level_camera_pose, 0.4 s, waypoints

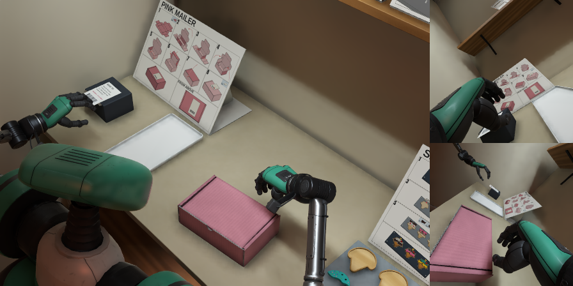R 130 1104 993, -16 96 23, -50 -27 82, 26, tips 15 27 124, 21 68 125, 4 67 125, -12 68 122, -28 70 110. L -383 1119 1337, 63 60 50, -46 80 -38, 35, tips 15 -23 125, 21 -72 126, 4 -73 125, -13 -73 121, -28 -75 109. Base. Camera 1250, 0 68 73, 100 0 0
R532776498484596523450473582026t500500500i500500500m500500500r500500500l500500500 L404780584563560550454580462035t500500500i500500500m500500500r500500500l500500500 B500500500

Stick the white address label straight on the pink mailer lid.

L386783600568548555464588468027t500494499i500505500m500502500r500502500l500502500
